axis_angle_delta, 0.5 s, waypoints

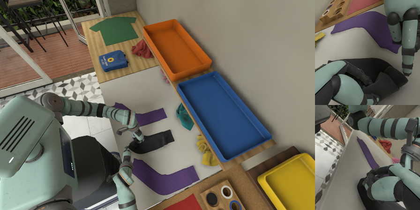R 328 -60 828, 6 16 -98, 38 91 18, 0, tips 28 65 79, 24 93 102, 5 34 54. L 402 20 817, -29 13 -95, -58 77 28, 10, tips 13 -28 105, 18 -50 105, 3 -52 105. Base. Camera 403 -276 1696, 21 46 -86, 91 -40 1

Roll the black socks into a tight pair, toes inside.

right position: 0.0 0.0 0.0; thumb: 0.0 0.0 0.0; index: -0.1 -0.1 -0.1; middle: 0.0 0.1 0.0
left position: 0.9 -1.0 0.0; rotation: 0.68 0.72 0.12 18.1; gripper: 0.8; thumb: 0.0 -0.1 0.0; index: -0.1 0.1 0.0; middle: 0.0 0.2 0.0
base: 0.0 0.0 0.0
